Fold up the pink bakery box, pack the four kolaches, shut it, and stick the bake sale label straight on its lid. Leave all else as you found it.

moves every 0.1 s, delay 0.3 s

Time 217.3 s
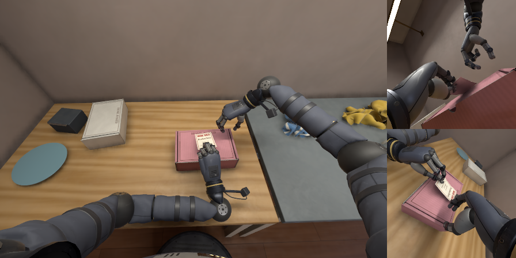C551 R541628356500600500400500494037t515521624i524573625m506573625r490540566l479539560e604584293 L516631334478535591502593464000t514459623i523447626m505449624r490457556l478458551e447626277 E503550

L499504498499501500500
hold
L500501500499500500500
hold
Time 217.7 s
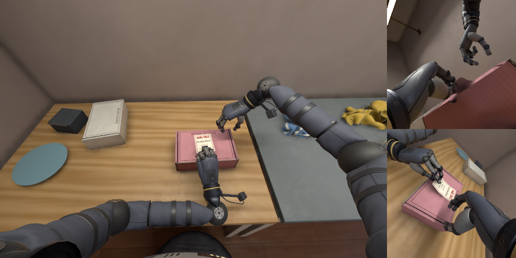C551 R541628356500600500400500494037t515521624i524573625m506573625r490540566l479539560e604584293 L515635332481538591501592461000t514459624i523448626m505449624r490457556l478458551e444628273 E503550

hold
hold
L500499500500501500500
L500499500500502500500
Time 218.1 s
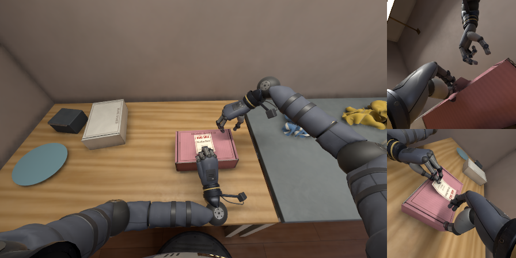C551 R541628356500600500400500494037t515521624i524573625m506573625r490540566l479539560e604584293 L515636332481539590500592460000t514459624i523448626m505449624r490457556l478458551e444628273 E503550

L501500500500502500500
hold
L500500500500501500500
hold
hold
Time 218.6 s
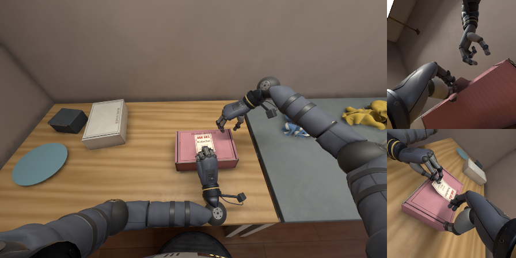C551 R541628356500600500400500494037t515521624i524573625m506573625r490540566l479539560e604584293 L515636332483539590500592460000t514459624i523448626m505449624r490457556l478458551e443628273 E503550

hold
R494500499
R486501499
R476502499
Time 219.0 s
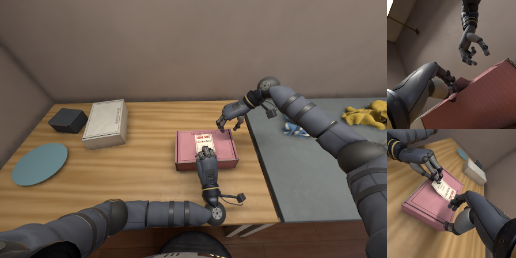C551 R541628356500600500400500494037t515521624i524573625m506573625r490540566l479539560e604584293 L515636332484539591499592460000t514459624i523448626m505449624r490457556l478458551e442628273 E503550

R468502499
R458503498
R454505498 L500500500
R461510498
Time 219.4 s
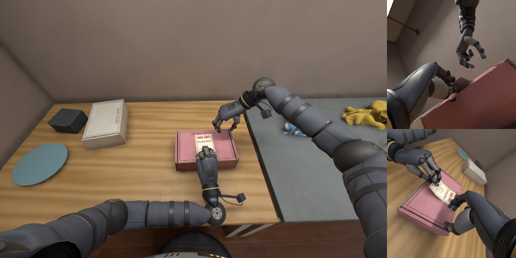C551 R535629356500600500400500494037t515521624i524573625m506573625r490540566l479539560e601585295 L515636332484539591499592460000t514459624i523448626m505449624r490457556l478458551e442628273 E503550

R473515499
R487516499
R496514499
R500511499
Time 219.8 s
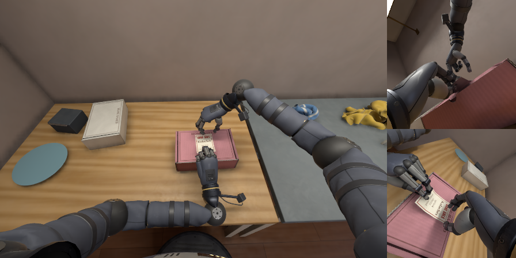C551 R518631355500600500400500494037t515521624i524573625m506573625r490540566l479539560e591587299 L515636332484539591499592460000t514459624i523448626m505449624r490457556l478458551e443628273 E503550

R500508500
R500506500
R500507500500500499500
hold
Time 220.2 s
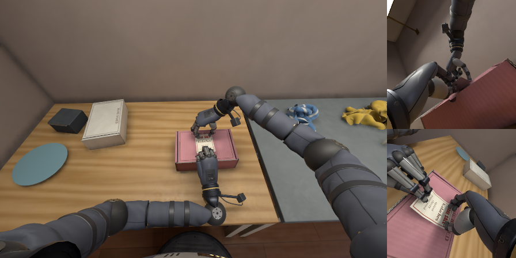C551 R514638355500600500400500494037t515521624i524573625m506573625r490540566l479539560e588590299 L515636332484539591499592460000t514459624i523448625m505449624r490457556l478458551e442628273 E503550

R501506500t500503500m500499500 Lt499488495i499507497m500508496
R501500498t500508499i500497500m500497500r500500498l500500498e505498499
R502494495t500511498i499496499m500496499r500500497e508496499
R501493488i500496500r500500497l501500497e512498495
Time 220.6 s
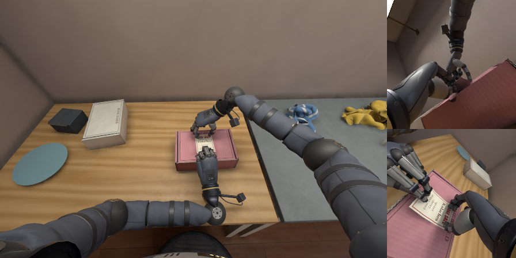C551 R514638355501600500400501494038t515520624i524573625m506573625r490540566l479539560e587590300 L515636333484539591499592460000t514459624i523448626m505449624r490457556l478458551e443628273 E503550

R501496481t500494501i500502501m500503501r500500502l500500501
R501505484r500500502
R501510492
R500509497r500500501l500500501
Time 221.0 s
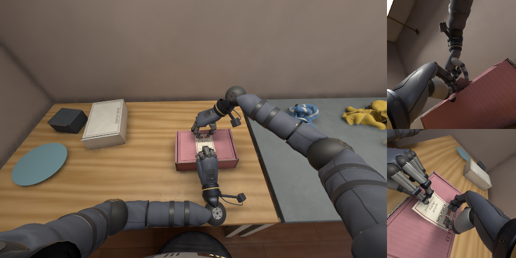C551 R514636352501600500400501494025t515529623i523570624m506569624r490540563l479539557e590589298 L515636332484539591499592460000t514459623i524448625m506449624r490457556l478458551e443628273 E503550

R500508499i500502500
hold
R501507499m501501500
Ri501503500
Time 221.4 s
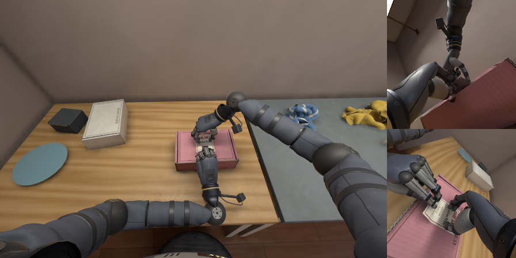C551 R514638348500600500400500494036t515521624i523571625m506573625r490540566l478539559e593590296 L515636332484539591499592460000t514460624i524448625m506449624r490457556l478458551e442628273 E503550

Rt499499500
Ri501504501
hold
Rt499499501 L500499500t500490497i498504498m500506496
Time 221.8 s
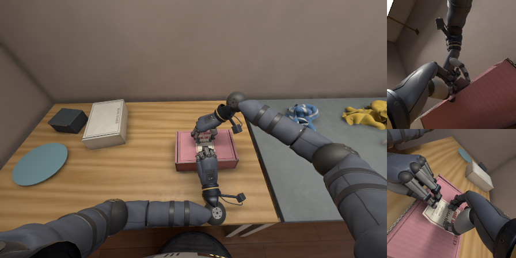C551 R514638348500600500400500494036t515521624i523571625m506573625r490540566l478539559e593591296 L515636333484539591499592460000t514460624i524449625m506449625r490457556l478458551e442628273 E503550

Rm500501501 L500498500t500497499i499501500m500502499
Ri500504501 L500496501t500501500i500499500m500499500
Ri500504501 L500494501496500500500t500502500i501498500m500498500
Rt499498500 L500494502490500500500t500502499i501496500m500496500
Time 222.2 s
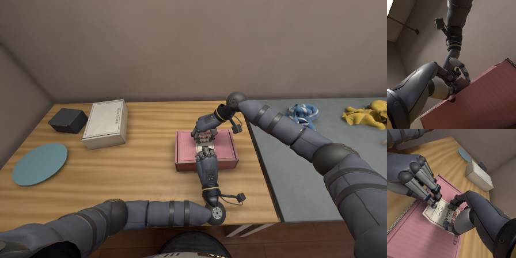C551 R514638348500600500400500495036t515521624i524572625m507573625r490540566l478539559e593591296 L515636333484539591499592460000t514460624i524449625m506449624r490457556l478458551e442628273 E503550

L500494503486500500500t500502499i501495500m500495500
Ri500504501 L501494504484500500500t500508499i500488500m500488500r500502503l500501504
Ri500505501 L501495504484500500500t501509499r500503504l500501503
Rm500501501 L500496503484500500500t501508500m500493501r500502506l501502505
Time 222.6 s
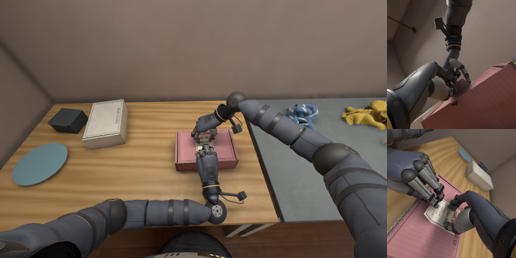C551 R514638348500600500400500494036t515521625i524572625m506573625r490540566l478539559e593591297 L515634333484545588499589454003t514465625i524447625m506447624r490457556l478458551e442628273 E503550

Rt499498500 L500498503483500500500t501504500m500497501l500501503e503499503
L501499502483500500500l500500503
Rt499497500i501505500 L501499501484500500500r500500502l500500503
Ri501506500 L501500499486501500500t501499500r500500502l500500502
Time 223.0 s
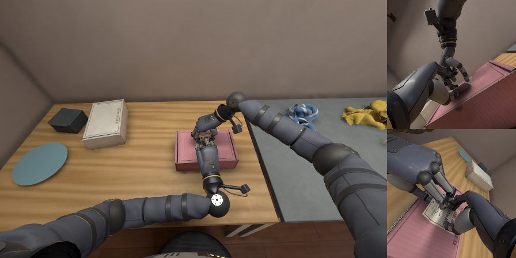C551 R514638348500600500400500494036t515521624i523572626m506573625r490540566l478539559e593591296 L515633335483564575499576435025t515476624i524435625m506435625r490460560l478460554e442628273 E503550

L501500496490501500500t501498500r500500502
Rm500502501 L501499493495500500500r500500502l501500501
Rt499498501i500502501 L502499490t500499500
Ri500501501 L501500490t499497500
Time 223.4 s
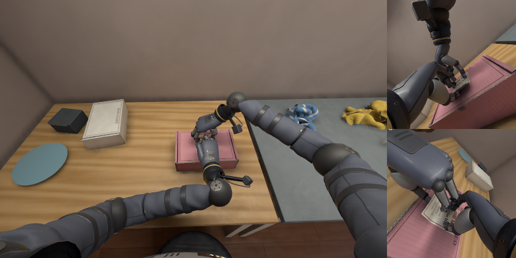C551 R514638348500600500400500494037t515521624i524573625m506572625r490540566l478539559e593591296 L515633335483578561499561421027t515477624i524435625m506434625r490460564l478460558e444627274 E503550

Ri500500501m500503501 L501499489499500500500
Ri500499500 L501497488
Rt500498500i500498499 L500497492e501500500
hold
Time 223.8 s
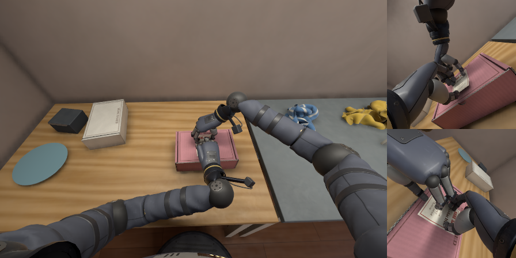C551 R514638348500600501400500494039t515520625i524576626m506572625r490540566l478539559e593591297 L516633331483581556499556417024t516474624i524435625m506434625r490460566l479460559e445628273 E503550

Ri500498499
Ri500499500m500503501
Ri500499500
hold
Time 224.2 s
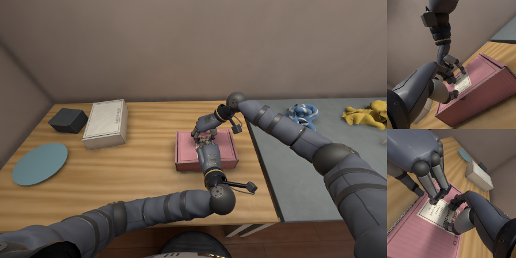C551 R514638348500600500400500494038t514520625i524575626m506573625r490540566l478539559e593591297 L516632327484582555498556417022t515472624i524435625m506434625r490460566l479460559e446629272 E503550

L500501502
hold
Rm500504501
Rt501499500
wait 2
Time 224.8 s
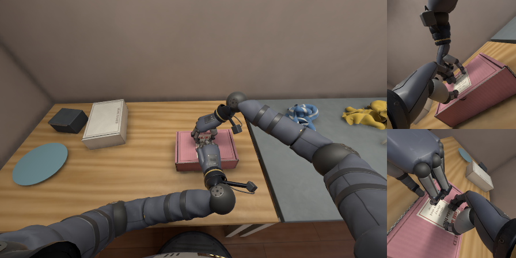C551 R514638348500600501400500494037t515521624i524573625m506573625r490540566l478539559e593591297 L516632328484582555499556417022t515472624i524435625m506434625r490460566l479460559e445629272 E503550

L498500501501502499500
R501505500m500503502 L494500500501504498500
R501499498t501498501 L490500500502507497500
R501493495 L486500500503509496500
R501493485t500500501m501502501 L483499500504512495500
R502497477t500501499m500499499 L480498498505515495500
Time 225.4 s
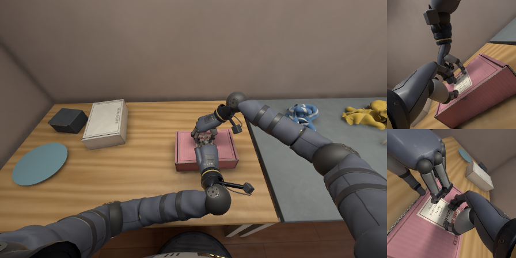C551 R514638348500600500400500494038t515520624i524573625m506573625r490540566l478539559e593591296 L514632327487581557496557418022t515472624i524435625m506434625r490460566l479460559e443628272 E503550

R501505480m500498499 L477498498505516494500e441481500
R500510490t500501499m500498499 L474498500505516494500
R500510497 L469498504505516494500
R500506500m500499500 L463499507505515495500
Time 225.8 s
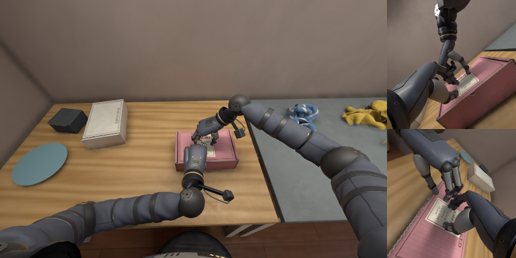C551 R515636341501600500400501494039t515520625i524573625m506575626r490540566l478539559e597591294 L507631327505578562485562423022t515472624i524435625m506434625r490460566l479460559e425626271 E503550

R501506500 L456499509504513496500e440456489
R501505499 L452499512504511498500e446453487
R502499498t499501501 L452500514503509498500e455455484
R502493494 L455500514503508498500e465459483
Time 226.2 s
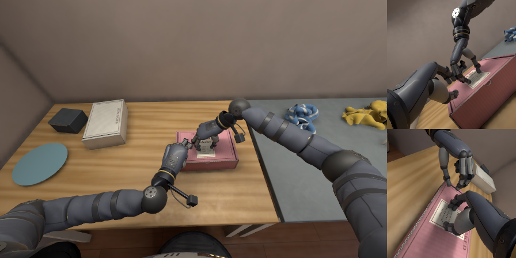C551 R515638340500600500400500494038t516520624i524573625m506573625r490540566l478539559e598592292 L494630329525572565474569433022t515472624i524435625m506434625r490460566l479460559e398613269 E503550

R502492487 L463499511503507499500
R501496481 L472500508502505499500
R501505484 L482500504501503499500
R501511491t500500499 L490500503500502500500
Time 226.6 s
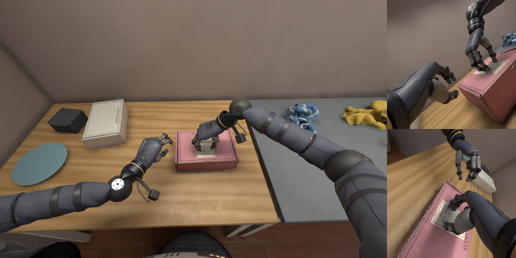C551 R515636337500600500400500494037t515521625i524573625m506573625r490540566l478539559e599592292 L474630335536568564467573440022t515472624i524435625m506434625r490460566l479460559e378594262 E503550

R500510497 L496501502
R500506499500500500500
hold
hold
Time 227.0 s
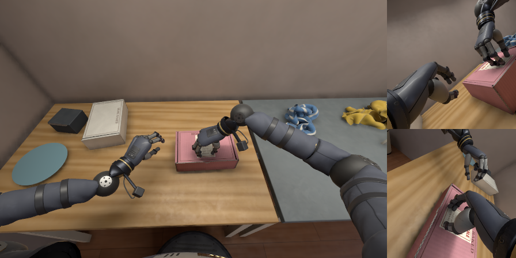C551 R516638332500600500400500494037t515521625i524573625m506573625r490540566l478539559e602593289 L468630337539567563465574443022t515472624i524435625m506434625r490460566l479460559e373587259 E503550

Rm500501501
Rt501501500
Rm500502501
Rt501502500
R501504500t501497501i500506501m501508501 Lt500505500i500495500m500495500
R501499500t501486501i499516500m501518501 L500499501t500513500i500487500m500487500
R502492500t502479500i499523499m501525500 L499498501t500521500i500479500m500480500
R507483501500501501500t500484499i500516499m500523499 L498498500t500520500i500480500m500480500
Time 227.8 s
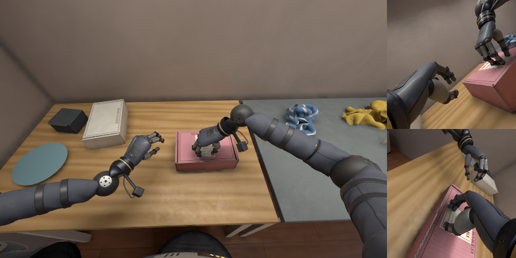C551 R515638332500600501400500495038t514520624i524573625m506572625r490540566l478539559e602593289 L467630337539567563465574443023t515472624i524435625m506434625r490460566l479460559e373587259 E503550

R516477503500503502500t500494499i500504500m499505499 L497497500
R531478504500505503500t499500500m499496500e525486488 L497496499
R543484506500506504500i500497500m500493500 L497496499
R550488507500507505500 L496496500
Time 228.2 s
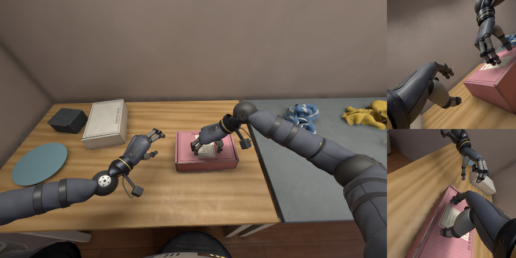C551 R518633332499600500400499496080t516501624i523594625m507598625r490540566l478539559e604592288 L467629337539567563465574442066t515493625i524412625m506412626r490460566l479460559e373586258 E503550

R551490507500507505500t500501500m500498500 L496496500
R550490508500507505500 L496496499
R549491508500507504500 L496496499
R548492507500507504500 L496496500
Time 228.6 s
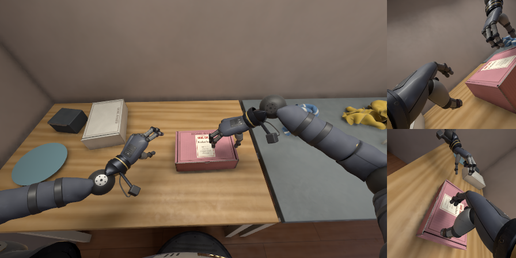C551 R536626335493600501400493505074t515502624i523591625m507592625r490540566l478539559e615587280 L465627337539567563465574443073t515497624i524410625m506409625r490460566l479460559e371584258 E503550

R545492506500506504500 L496496500
R537493506500505503500e513488484 L497497500
R528495504500504503500e509491489 L498498500
R518497503 L498499500
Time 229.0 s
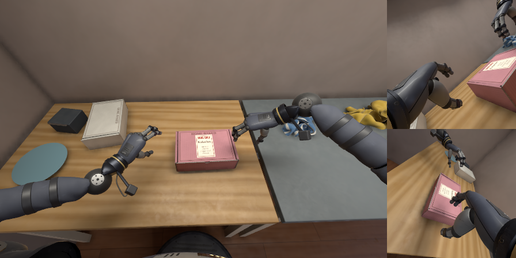C551 R557623338486599503402486515073t515503624i523591625m506591625r490540566l478539559e625583269 L463625337539567563465574443073t515497624i524410625m506409625r490460566l479460559e371582257 E503550

R510499501500501501500 L498499500
R504499501500501500500
hold
hold
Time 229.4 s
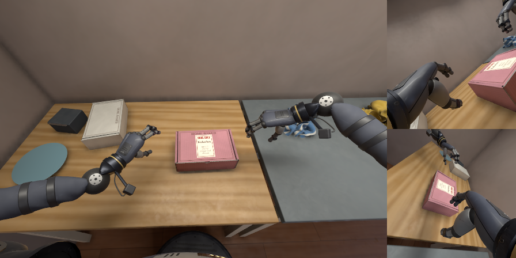C551 R567621339483598504404482520073t515503624i523591625m506591625r490540566l478539559e629579264 L462625337539567563465574443073t515497624i524410625m506409625r490460566l479460559e370580257 E503550

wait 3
R499500500 L500500499
hold
L500499499
hold
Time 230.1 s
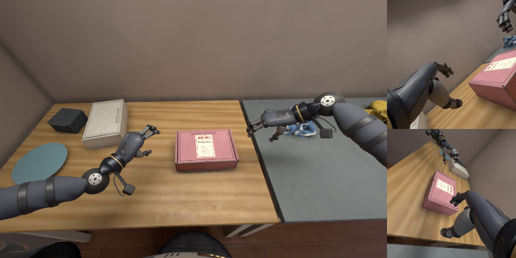C551 R568620339483598504404483521073t515503624i523591625m506591625r490540566l478539559e630579263 L462625337539567563465574443073t515497624i524410625m506409625r490460566l479460559e370580257 E503550

hold
hold
hold
hold
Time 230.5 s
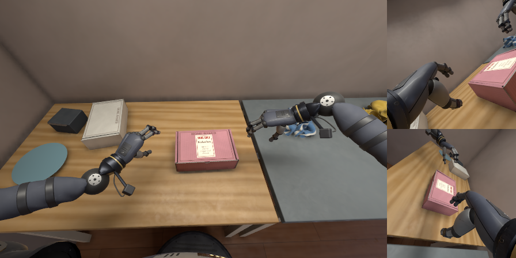C551 R568620340483598504404483521073t515503624i523591625m506591625r490540566l478539559e629579263 L462624336539567563465574443073t515497624i524410625m506409625r490460566l479460559e370580256 E503550

hold
hold
hold
hold
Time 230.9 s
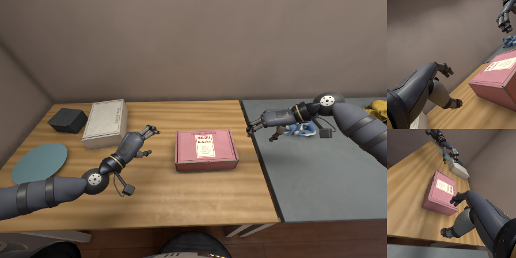C551 R568620340483598504404483521073t515503624i523591625m506591625r490540566l478539559e629579263 L462624336539567563465574443073t515497624i524410625m506409625r490460566l479460559e370580256 E503550

hold
hold
hold
hold
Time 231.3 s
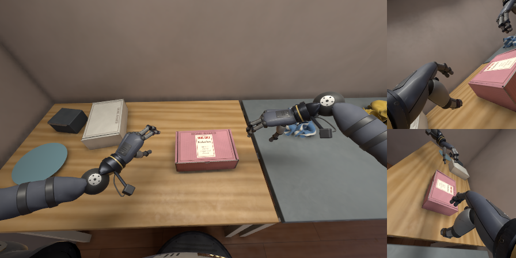C551 R568620340483598504404483521073t515503624i523591625m506591625r490540566l478539559e629579263 L462624336539567563465574443073t515497624i524410625m506409625r490460566l479460559e370580256 E503550

done
